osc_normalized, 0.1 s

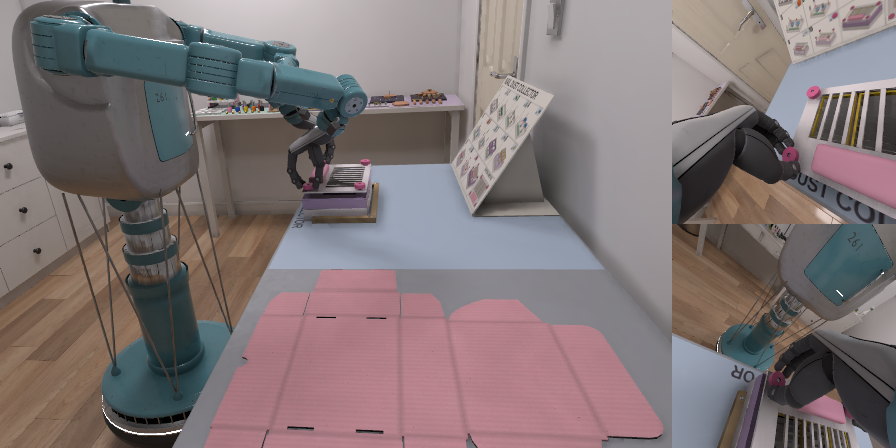R 486 -101 91, 0 0 -100, -95 31 0, 22, tips 15 28 124, 24 66 125, 6 65 125. L 488 97 91, 0 -1 -100, -61 -79 1, 20, tips 15 -29 124, 24 -64 125, 6 -64 125. Base. Camera 683 -1117 418, -12 91 -39, 99 11 -6

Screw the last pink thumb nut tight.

[-0.001, 0.001, -0.003, 0.000, 0.000, 0.000, 0.69, 0.006, 0.046, -0.012, -0.006, -0.024, 0.000, -0.006, -0.024, -0.006, 0.000, 0.000, 0.000, 0.000, 0.000, 0.000, 0.95, 0.007, -0.053, -0.027, -0.006, 0.027, -0.013, 0.000, 0.024, -0.014, 0.000, 0.000, 0.000]
